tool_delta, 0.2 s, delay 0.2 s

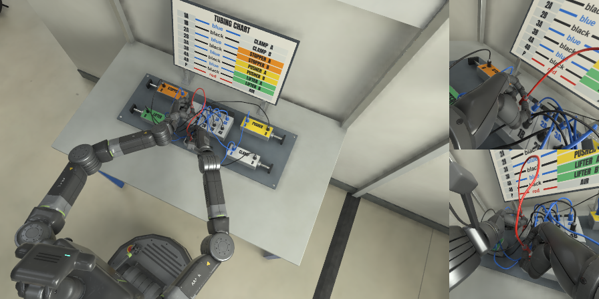R -156 1187 524, -71 60 36, 43 -4 90, 0, tips 14 36 105, 19 56 107, 6 45 63, -10 43 56, -22 42 51. L -134 1181 654, 77 52 38, 42 4 -91, 1, tips 18 -34 106, 20 -56 107, 6 -46 62, -10 -43 55, -22 -42 50. Base. Camera 2094, 0 93 36, 100 0 0

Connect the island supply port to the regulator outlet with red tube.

R495497507513500516501t505514493i502487493m500500501r500500500l500500500 L479499510496501493499t501491496i500509495m500500500r500500501l501500501 B500500500
